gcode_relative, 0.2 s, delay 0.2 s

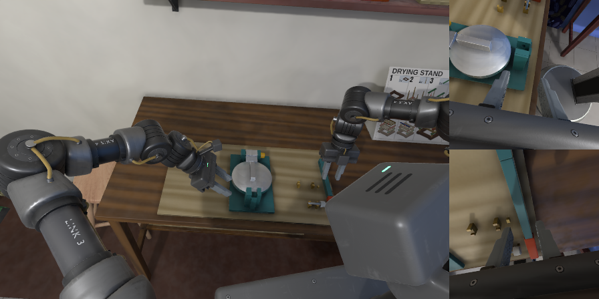R 518 -295 69, -24 5 -97, -22 -97 0, 36. L 485 80 136, -15 -69 -71, -98 21 0, 44. Base. Camera 33 199 806, 66 -15 -74, -18 -98 4

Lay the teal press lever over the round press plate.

T1 G91 G1 X0.2 Y-0.5 Z-17.3
